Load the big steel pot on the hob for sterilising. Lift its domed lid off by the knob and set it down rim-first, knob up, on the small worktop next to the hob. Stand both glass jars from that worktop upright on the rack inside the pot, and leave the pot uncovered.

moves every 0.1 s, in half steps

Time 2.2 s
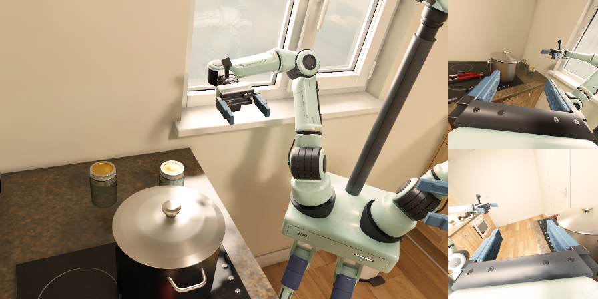C535 R535620458538507408408511463094e582613540 L623620391403507525525493597094e705602445

hold
R498500500
R490504498503502497500
R477508494508506494500
R459514490513512489500
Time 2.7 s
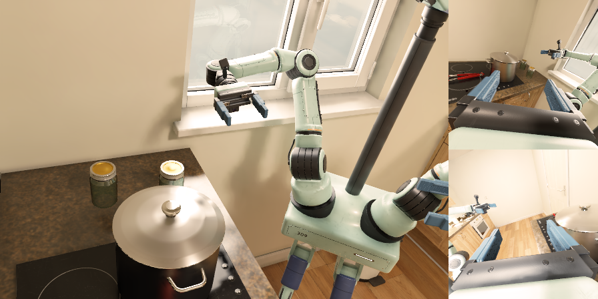C535 R533621457536508407407514465094e582612539 L623620391403507525525493597094e705602445

R439520487520518484500
R423528485526524480500
R405538484531530475500
R392546485535534474500
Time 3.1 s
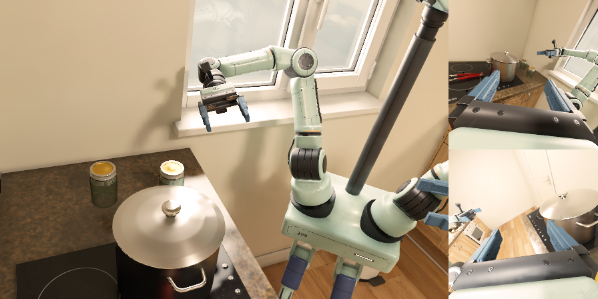C535 R519627454524520405407531482094e578608531 L623620391403507525525493597094e705602445

R381552489540540471500
R373558495543544469500
R368564500547550470500
R364566507548554473500
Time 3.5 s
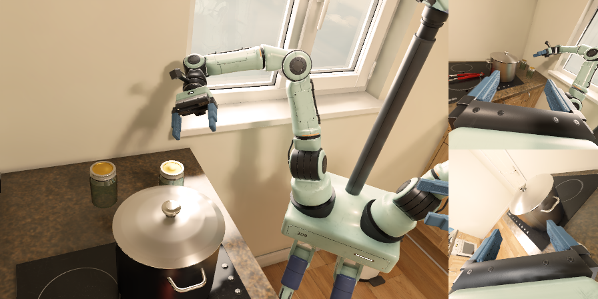C535 R497637454505542409414548517094e569603515 L623621391403507525525493597094e705602445

R363566513549556477500
R366564518550558480500
R371560519549558484500
R377554521548558489500
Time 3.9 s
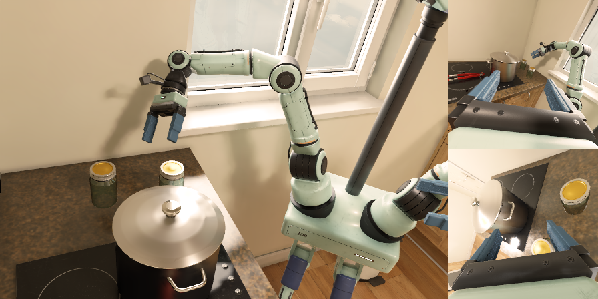C535 R474648456484568428433546559094e559604496 L623621391403507525525493597094e705602445

R386546519547556495500e451530401
R393538515546552499500e453536400
R403530507543546502500e456542402
R413526501537542507500e460546414
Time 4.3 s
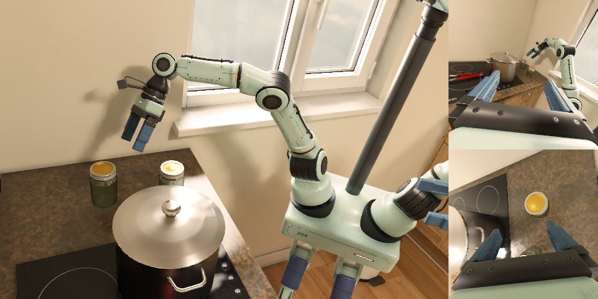C535 R456654459467584457456527586094e550610478 L623620391403507525525493597094e705602445

R425524496535536509500e466548423
R436520490530530512500e472548431
R448516487526524511500e475544442
R456514485520520509500e481538452
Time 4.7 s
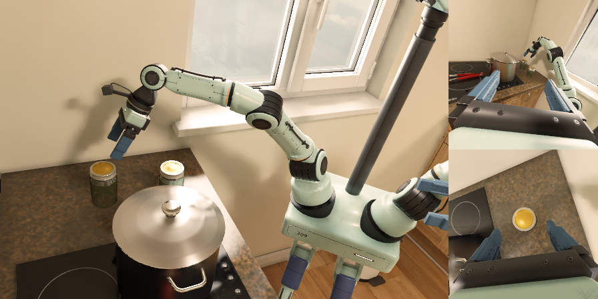C535 R445658457456587479471508595094e545618466 L623621391403507525525493597094e705602445

R467512484516514508500e484532463
R474510487513510507500
R486506490507506506500
R493502496503504503500
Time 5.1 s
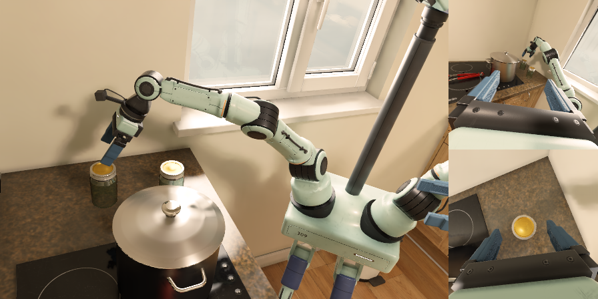C535 R441660455451587488477500597094e542623460 L623621391403507525525493597094e705602445

hold
hold
hold
hold
R498512500
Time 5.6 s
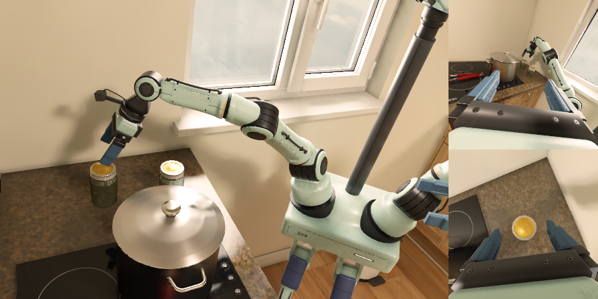C535 R440660455451587489477500597094e542624460 L623620391403507525525493597094e705602445

R494526499
R491544496
R489554495
R491554496
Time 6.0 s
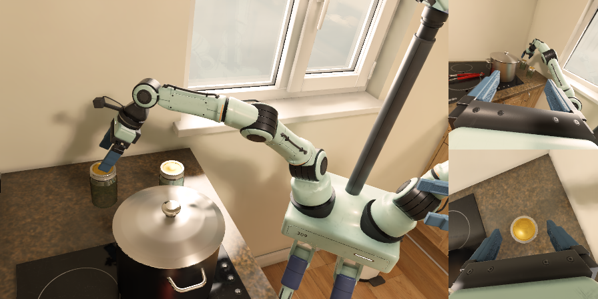C535 R439666454451587488477500597094e542625459 L623621391403507525525493597094e705602445

R493548496
R492538498
R492532498
R492528498
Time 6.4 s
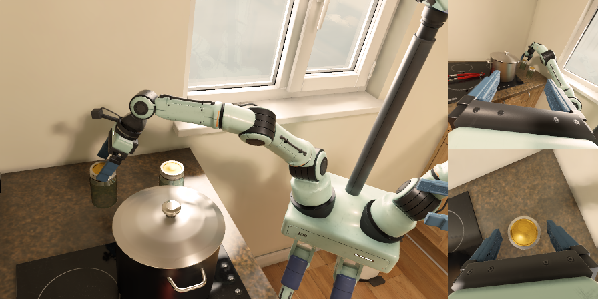C535 R438673454451587488477500597094e541627457 L623621391403507525525493597094e705602445

R494526499
hold
hold
R500500500
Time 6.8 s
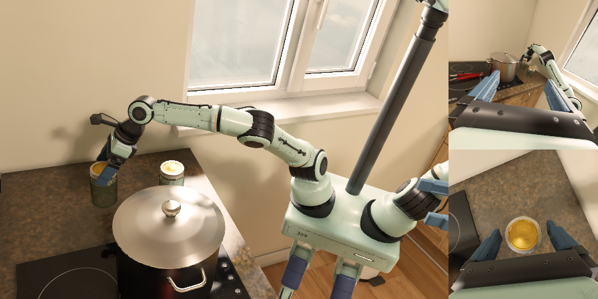C535 R437677454451587489477500597094e540628457 L623621391403507525525493597094e705602445

R500500500500498500460
R500500500500498500460
R500500500500500500460
R500500500500500500490
R500498500500500500490
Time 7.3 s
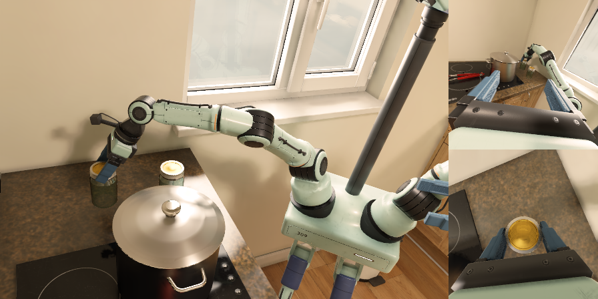C535 R437677454451587488477500597069e540628457 L623621391403507525525493597094e705602445

R500490500500500500490
R500482500
R500468500
R500464500
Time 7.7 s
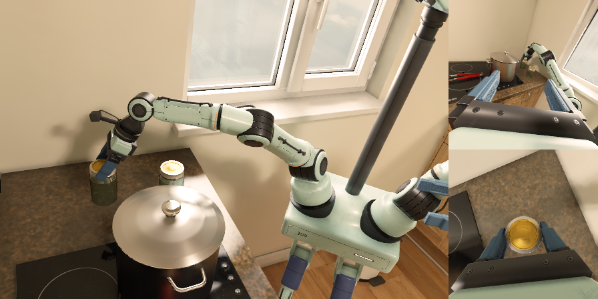C535 R437674453452587488477500597069e540628457 L623621391403507525525493597094e705602445

R500464500
R500472502
hold
hold
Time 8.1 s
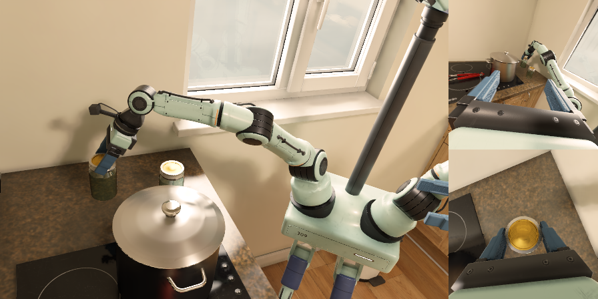C535 R437670454452587488477500597069e540627459 L623620391403507525525493597094e705602445

hold
hold
R512496511500502500500
R526496527500504500500
R548496553500508500500
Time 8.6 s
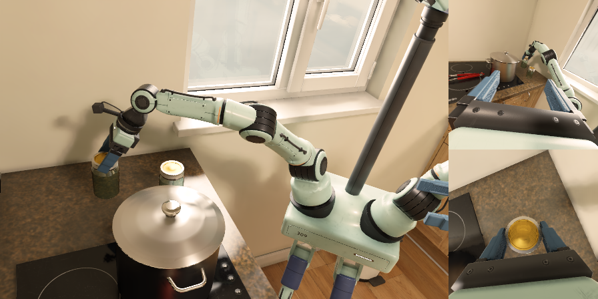C535 R439669456451587489478500598069e542625459 L623621391404507525525493597094e705602445

R568498573500510500500e566436506
R581502588500514500500e577430515
R588508594500514500500e577432523
R590514595500516498500
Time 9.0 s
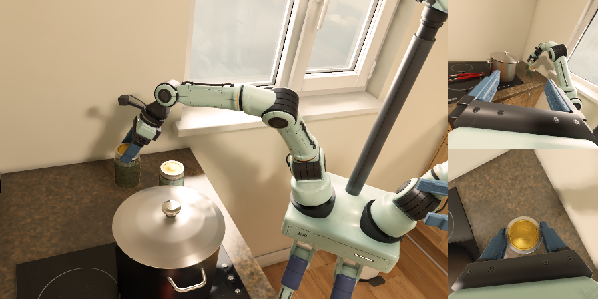C535 R451669469450586492485500599069e554614461 L623620391404507525525493597094e705602445

R589518590500516498500
R578516577500514498500
R565514562500512498500
R547516543500510500500
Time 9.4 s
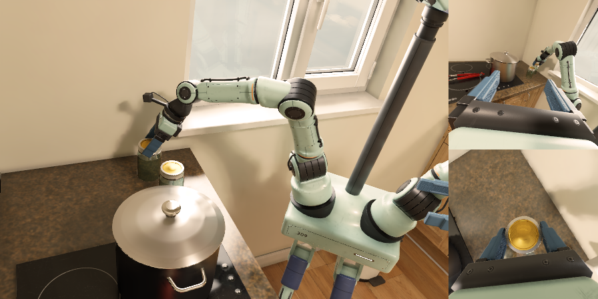C535 R466673485450587497494500600069e564607463 L623621391404507525525493597094e705602445

R532520529500508500500
R517522515
R507518506
R502512500
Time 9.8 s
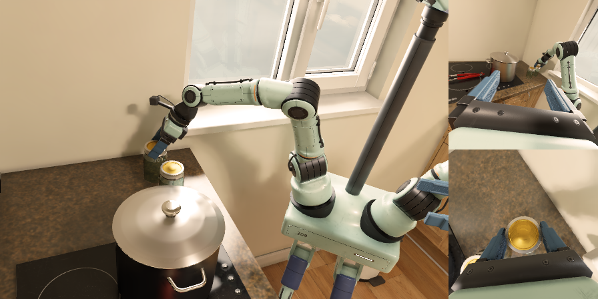C535 R469677487450587498497500600069e566606463 L623621391404507525525493597094e705602445

R500504500
hold
hold
R500504500500500500525
hold
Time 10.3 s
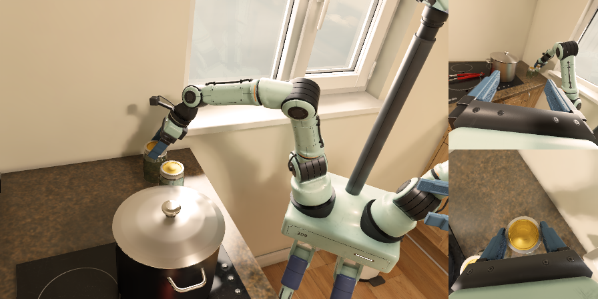C535 R469677487450586498497500600074e566606463 L623621391403507525525493597094e705602445

hold
hold
R500496500
R504482501
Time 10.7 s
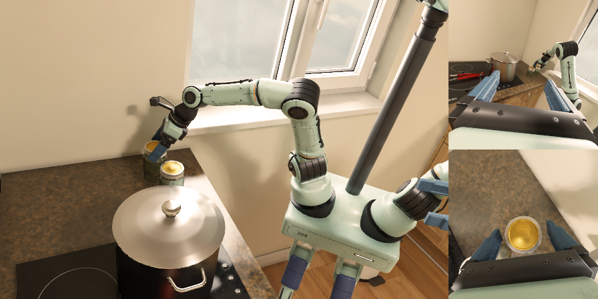C535 R469677487450586498497500600094e566606463 L623621391403507525525493597094e705602445

R507464498
R507438487500496500500
R506418475500492500500
R502404451500486500500
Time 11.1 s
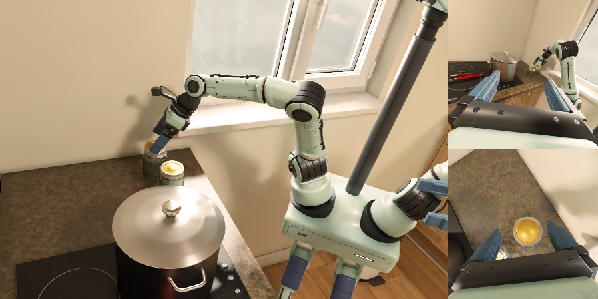C535 R470666485450586497494500600094e569606460 L623620391403507525525493597094e705602445

R500402428500480500500
R503412404500476498500e519500488
R512426387500474498500e522500487
R522440380500472498500
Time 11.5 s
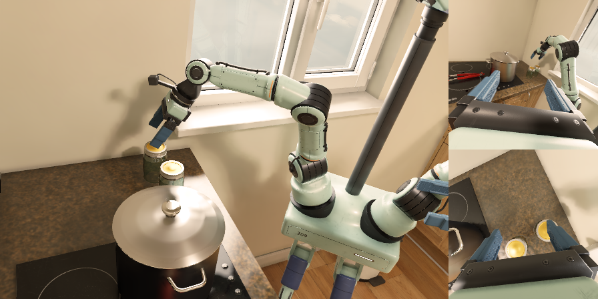C535 R471651468451587490480500598094e572606458 L623621391403507525525493597094e705602445

R527448375500472500500
R530452373500472500500
R530454373500472500500
R532456372500472500500
